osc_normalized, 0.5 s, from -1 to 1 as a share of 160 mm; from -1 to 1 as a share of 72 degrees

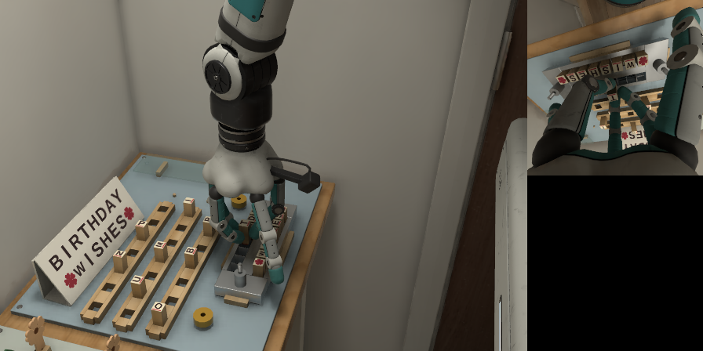R 463 -173 49, -1 0 -100, 92 40 0, 10, tips 0 -13 147, 102 -33 138, 7 9 145, -9 12 146, -102 -33 138. Base. Camera 234 445 597, 25 -78 -57, -95 -31 0

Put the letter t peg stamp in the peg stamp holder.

[0.001, -0.001, -0.059, 0.002, -0.005, 0.003, 1.00, 0.000, 0.000, 0.000, 0.000, 0.000, 0.000, 0.000, 0.000, 0.000, 0.000, 0.000, 0.000, 0.000, 0.000, 0.000, 0.000, 0.000, 0.000]
